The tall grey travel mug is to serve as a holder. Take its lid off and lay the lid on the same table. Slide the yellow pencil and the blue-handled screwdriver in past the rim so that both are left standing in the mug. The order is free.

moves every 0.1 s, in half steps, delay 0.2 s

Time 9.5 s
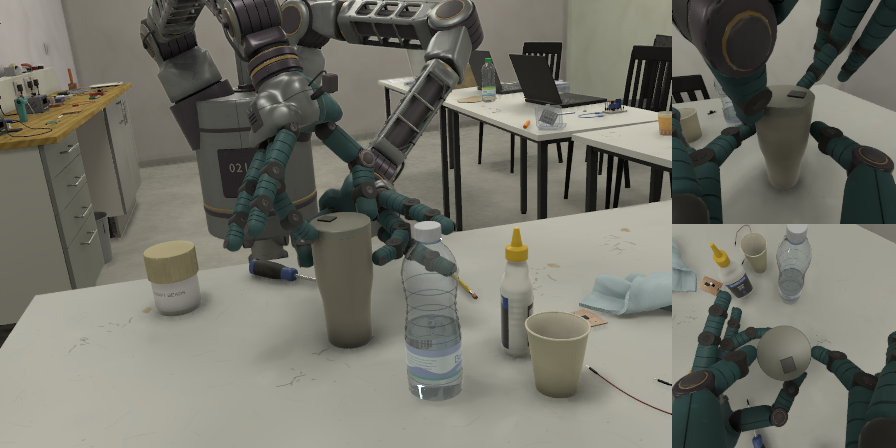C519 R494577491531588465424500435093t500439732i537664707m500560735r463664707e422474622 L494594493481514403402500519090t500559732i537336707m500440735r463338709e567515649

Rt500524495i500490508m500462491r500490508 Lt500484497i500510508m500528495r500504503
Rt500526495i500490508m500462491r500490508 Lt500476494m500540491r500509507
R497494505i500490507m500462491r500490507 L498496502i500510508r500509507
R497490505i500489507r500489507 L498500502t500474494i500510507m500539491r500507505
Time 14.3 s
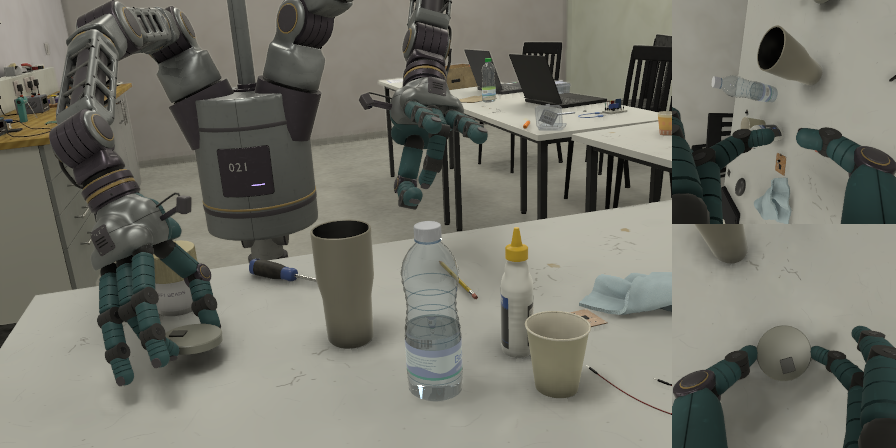C519 R430618483541587474467488406088t500441732i537625732m500557734r463625732e378501609 L530579519485568428476568569031t500534707i537336707m500474710r463336706e555441662

L535520503521536463500t500501500
L531522504520538465500t500499499i500502501m500504498r500503503
L529528502520540467500t500499500i500500499m500500501r500501500
L527534501520540469500t500498499i500501500m500502499r500501501
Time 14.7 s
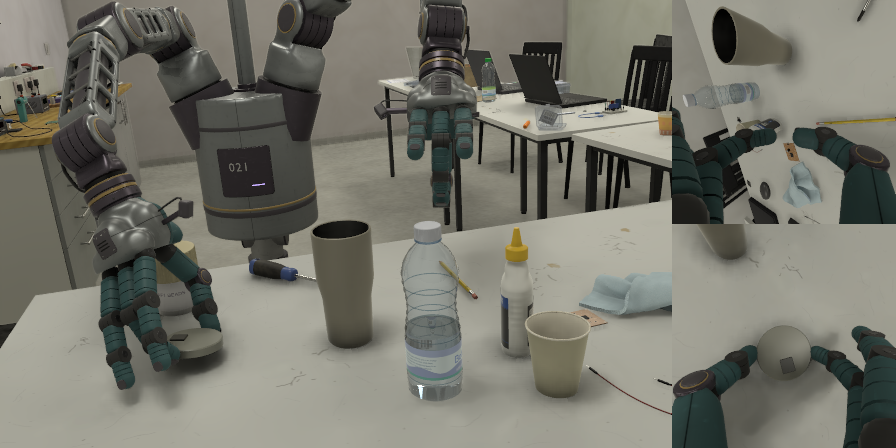C519 R431619483540588473467487406088t500441732i537625732m500557734r463625732e378500609 L538583520488581443515558580024t500528708i537336707m500476710r463336706e553442658

R496496503 L522538500521540471500t500496498i500507506m500505498r500504503
L518542500519542474500t500498500i500499499m500499500r500494495
L516544499520544476500t500499501r500495495
L516548499520544478500i500495496m500496502r500494494
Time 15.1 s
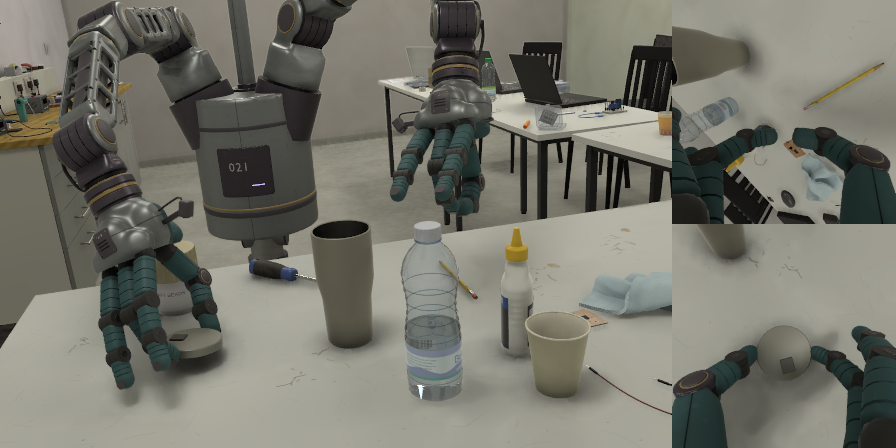C519 R430619483540588473467487407088t500441732i537625732m500557734r463625732e378500609 L545591521491591460551539577020t500527707i537338708m500479709r463340711e553451651

R499496504 L512552500521544482500r500494495
L508556498521546484500
R499496506 L505562497521546484500
L504562497520544486500r500497497
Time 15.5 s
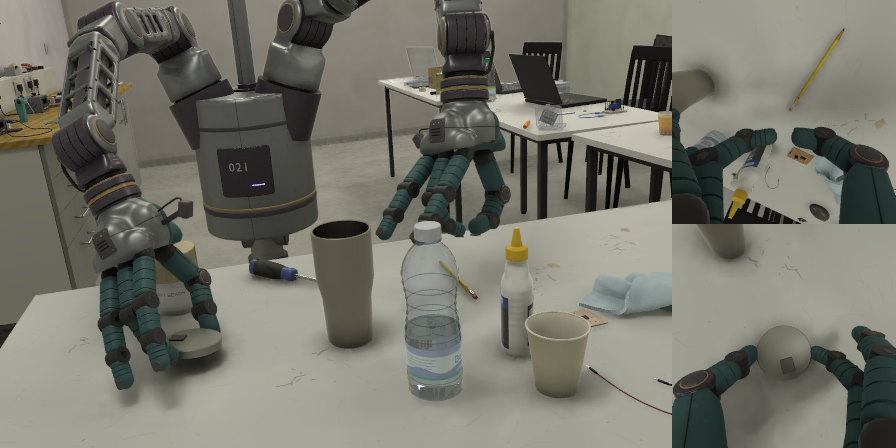C519 R430619482540588473467487407088t500441732i537625732m500557734r463625732e378500609 L549602521494597477579518558021t500526708i537336706m500477710r463341711e551465641

L500560498518538488500
L500552500515530491500
L496540501509520494500r500497497
L498524500505512495500
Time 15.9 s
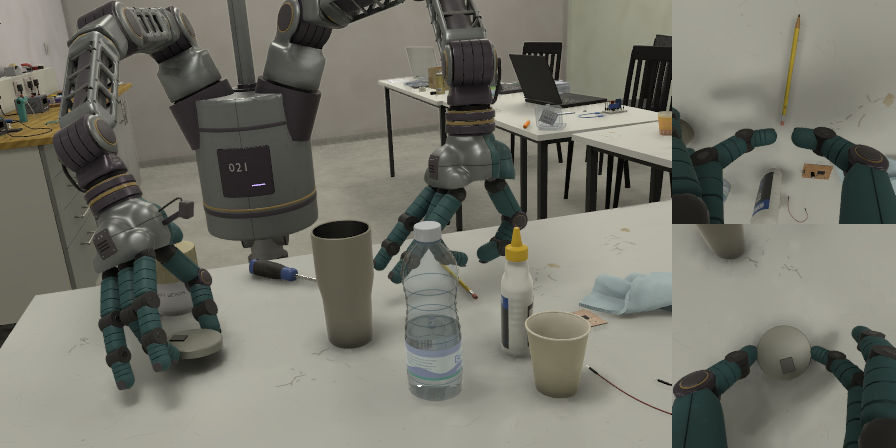C519 R431619483540588473467487407088t500441732i537625732m500557734r463625732e378500609 L550615521498600495595504530022t500527708i537336706m500476711r463338709e544483629

hold
hold
hold
hold
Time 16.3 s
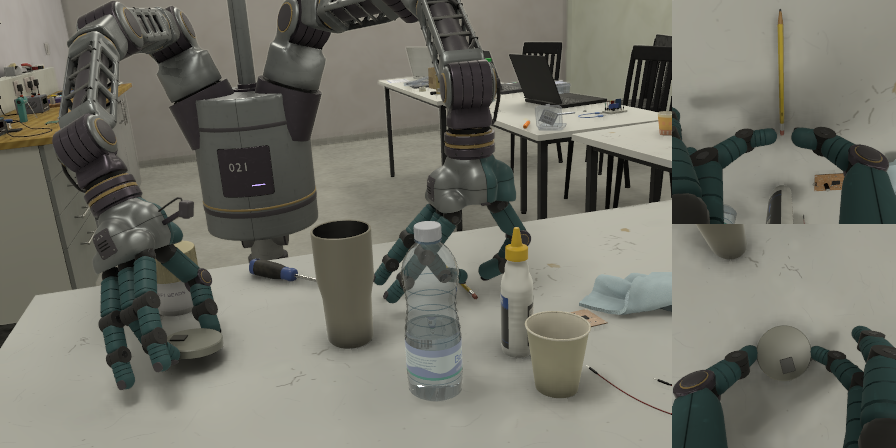C519 R431619483540588474467487406088t500441732i537625732m500557734r463625732e378500609 L550622521500600501598500519022t500527708i537336706m500476711r463339710e539492624

L496496503500500500500
hold
hold
hold
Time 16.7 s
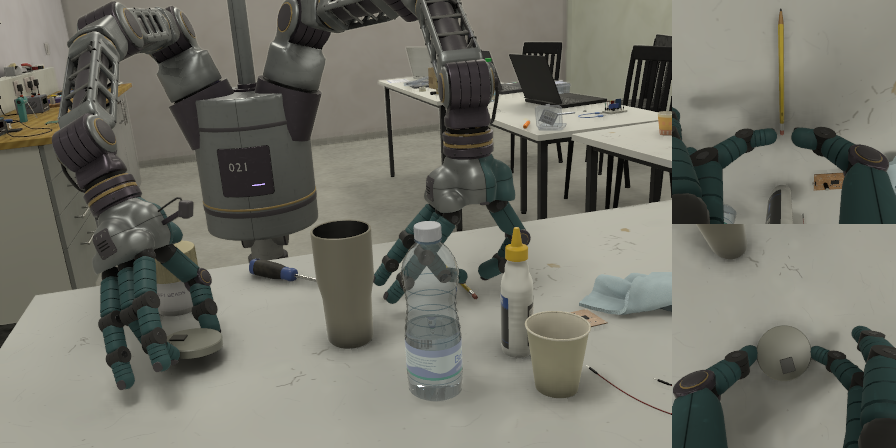C519 R430619483540588474467487406088t500441732i537625732m500557734r463625732e378500609 L550622520500600500598500519022t500527708i537336706m500476711r463339710e539491625

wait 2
R497494505t500515497m500477496
Rt500503500m500496500
R497492505t500499500m500501500
Rt500498500m500501500
Rt500498500m500501500
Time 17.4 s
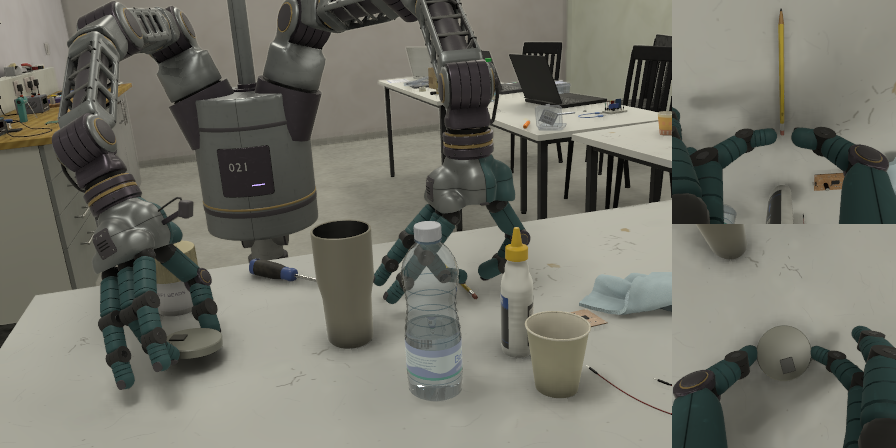C519 R430619483540588474467487406089t500440732i537625732m500558734r463625732e378500609 L550622520500600500598500519022t500527708i537336706m500476711r463339710e539492624

Rt500498500m500501500
Rt500492500i500513493m500507500r500513493
R499494504t500489500i500522488m500510500r500522488
Rt500479500i500537475m500504500r500537475
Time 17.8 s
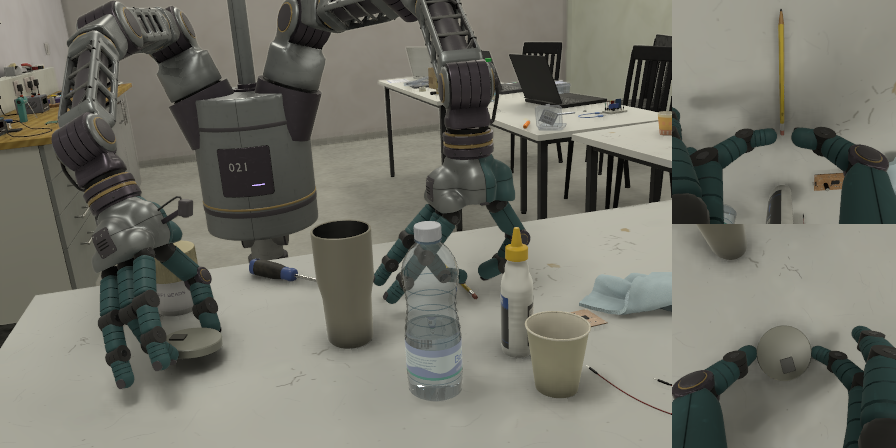C519 R430618483540588474467487406094t500438732i537625732m500560734r463625732e378500609 L550622520500600500598500519022t500527708i537336706m500476711r463339710e539492624

Rt500494501i500523485m500485499r500523485
Rt500485500i500519486m500500501r500518486
Rt500497499m500503500
Rt500503499
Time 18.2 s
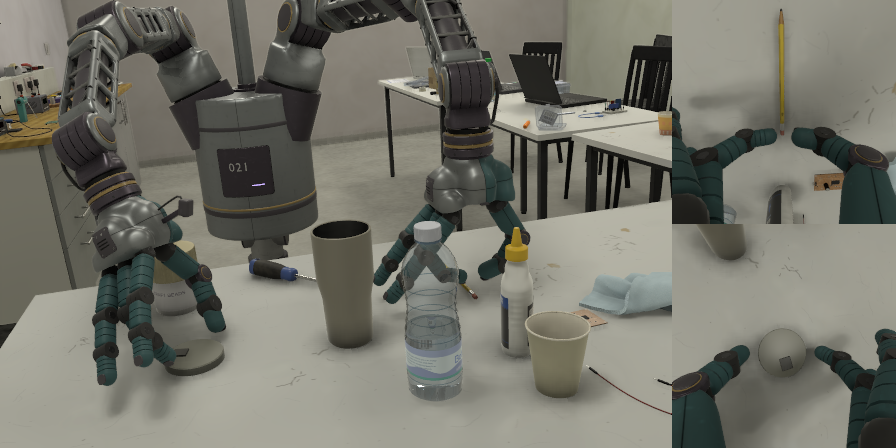C519 R431618483540588474467487406114t500422732i537657713m500564734r463657713e378500609 L550622520500600500598500519022t500527708i537336706m500476711r463339710e539492624

R497484505t500507500
R497462505t500507500
R491434504t500506500m500501500 L499494504
R477412507t500505500
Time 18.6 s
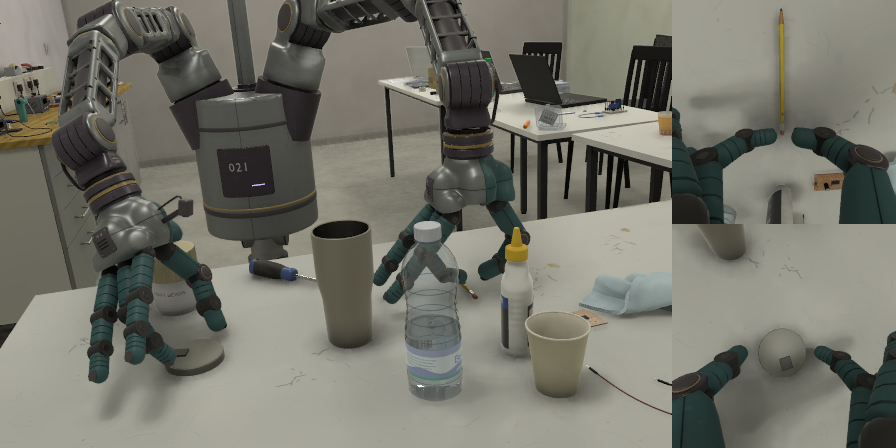C519 R430618483540588474467487406116t500422732i537664707m500567734r463664707e378499609 L550622520500600500598500519022t500527708i537336706m500476711r463339710e539492624

R457400509t500509500m500495500 L496498501
R438396508t500511500 L491502496
R430402506t500505500m500495500 L491508494
R432414505t500505500m500495500 L493508493
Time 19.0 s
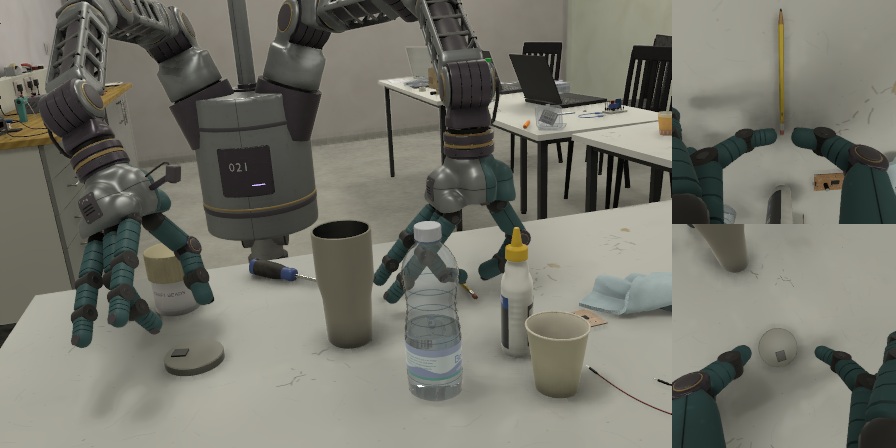C519 R428605483540587472467486407111t500428732i537664707m500567734r463664707e374484611 L550622520500600501598500519022t500527708i537336706m500476711r463339710e539492624

R444432507i500499500m500495500 L496510499
R458450506t500511499i500496504m500484498r500493506 L498506500
R473470505t500501500i500500499m500499500r500501500 L500502502
R487486505t500509499i500497503m500490499r500496503
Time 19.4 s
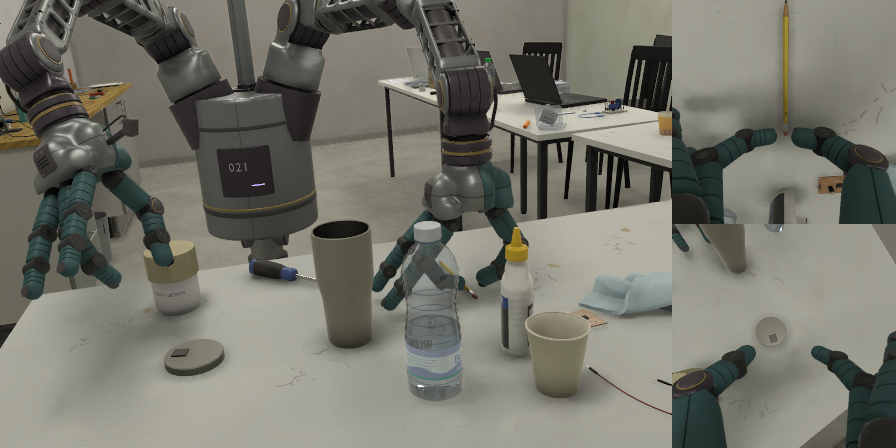C519 R415586483540587472467486407098t500435732i537664707m500561734r463664707e366473614 L549624519500600501598500519022t500527708i537336706m500476711r463339710e537496623

Rt500498500i500502498m500507501r500504497
hold
hold
R497494505 L497494505
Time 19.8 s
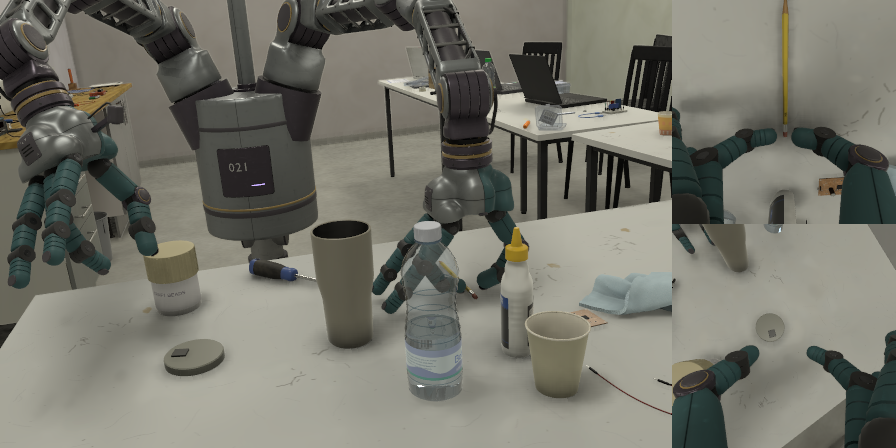C519 R410581484540588473467487406082t500442731i537662709m500552734r463661709e364472615 L549625519500600501598500519021t500527708i537336706m500476711r463339710e537496623

hold
L498500502
L498504502
L496508503
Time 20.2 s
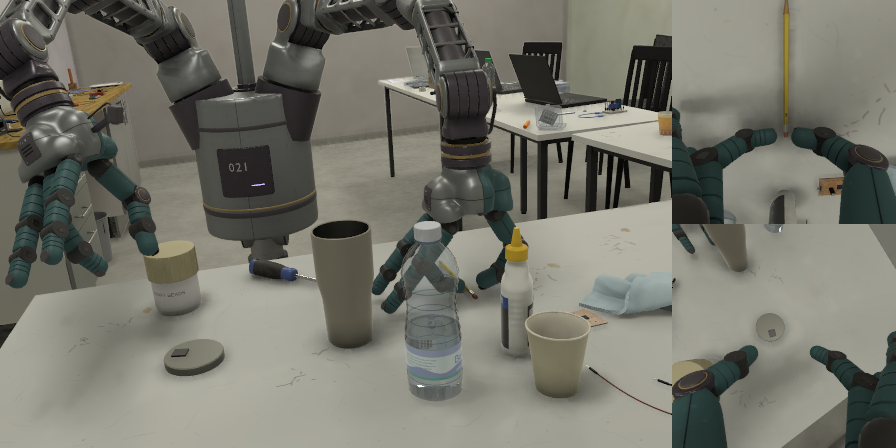C519 R410581484540588474467487406091t500439731i537664707m500559734r463663708e364472615 L549625519500600500598500519021t500527708i537336706m500476711r463339710e537495623

L497506505
L499506504
L499506504
L496506503
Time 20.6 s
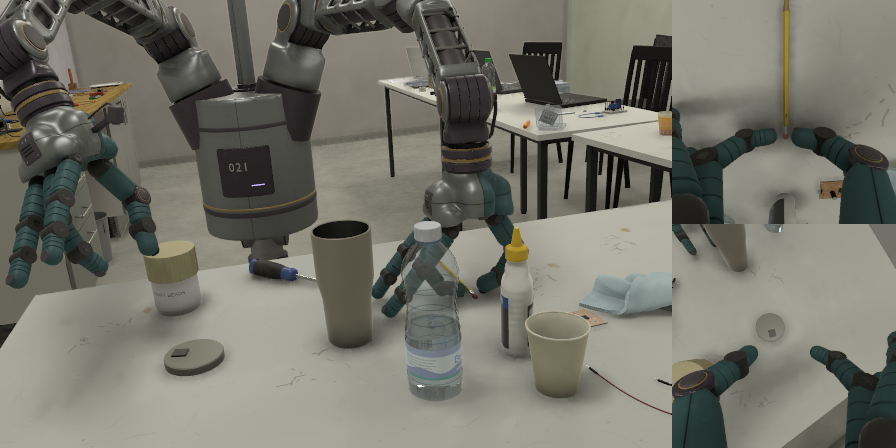C519 R410581484540588474467487406091t500439731i537664707m500559734r463663708e364472615 L549627519500600501598500519021t500527708i537336706m500476711r463339710e537497622

L496506503
L497494505r500497497
L499494504r500496496
L498496502r500495495
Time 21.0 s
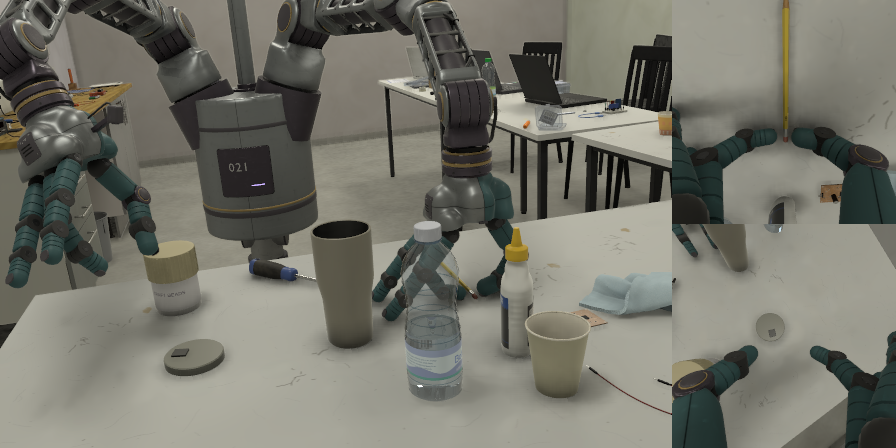C519 R410581484540588474467487406091t500439731i537664707m500559734r463663708e364472615 L549629519500600501598500519021t500526708i537336706m500477710r463339710e537498622

hold
Lr500496496
Lr500495495
Lt500498500m500501500
Lt500495500m500505500r500496496
hold
